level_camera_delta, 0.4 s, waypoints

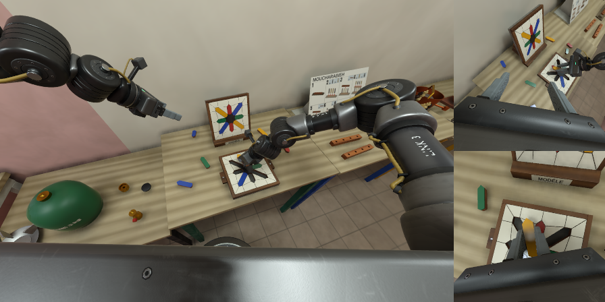R 76 607 409, -33 87 37, 74 0 67, 22. L -194 331 415, 44 77 47, 73 0 -69, 80. Base. Head 1 53. Camera 1487, 0 80 60, 100 0 0

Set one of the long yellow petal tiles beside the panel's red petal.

R472515499500466501491 L500500500 B500500500
